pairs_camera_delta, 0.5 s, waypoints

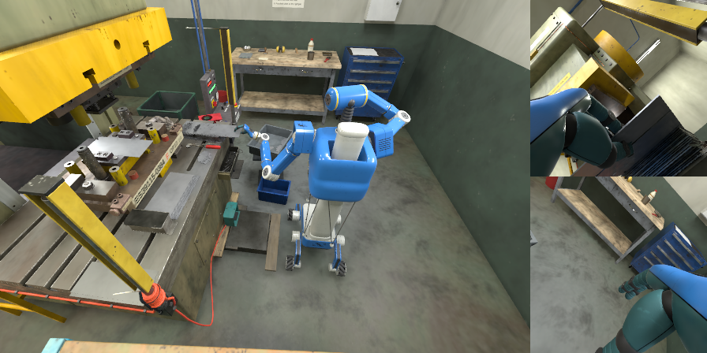R 637 -504 1703, 0 72 69, 11 -69 72, 96, tips 15 -12 123, 21 106 124, 4 106 125. L -222 -352 1690, -96 10 26, 25 72 65, 0, tips 15 -38 124, 22 -50 125, 1 -51 125. Base. Camera 1336, 0 -72 -70

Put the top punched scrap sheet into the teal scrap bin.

R: position x=+0 y=+0 z=+0 rotation rx=+0.1 ry=+0.0 rz=+0.0 | L: position x=-26 y=-3 z=+1 rotation rx=+0.1 ry=+0.3 rz=-0.3 grip=+1 thumb thumb_x=+4 thumb_y=-34 thumb_z=-17 index index_x=-3 index_y=+22 index_z=-12 middle middle_x=+4 middle_y=+10 middle_z=-6 | base forward=+0 left=+0 turn_left=+0.0
